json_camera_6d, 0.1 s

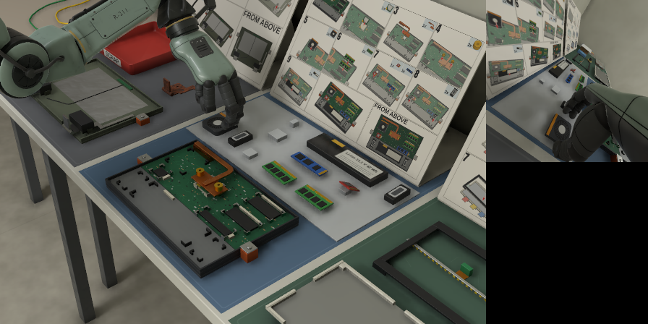R -50 -100 1441, 4 82 57, 62 43 -65, 60, tips 20 16 148, 31 95 150, 8 96 150, -13 48 80. Base. Camera 790, -3 -81 -58
{"arm": {"position": [-0.050, -0.100, 1.441], "rotation": [0.782, -0.382, 0.493, 0.623, 0.430, -0.654], "gripper": 0.060, "thumb": [0.020, 0.016, 0.148], "index": [0.031, 0.095, 0.150], "middle": [0.008, 0.096, 0.150], "ring": [-0.013, 0.048, 0.080]}, "base": [0.000, 0.000, 0.000]}

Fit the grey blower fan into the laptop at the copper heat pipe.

{"arm": {"position": [-0.048, -0.096, 1.443], "rotation": [0.779, -0.381, 0.498, 0.626, 0.430, -0.651], "gripper": 0.060, "thumb": [0.020, 0.017, 0.148], "index": [0.031, 0.095, 0.150], "middle": [0.008, 0.096, 0.150], "ring": [-0.013, 0.048, 0.079]}, "base": [0.000, 0.000, 0.000]}
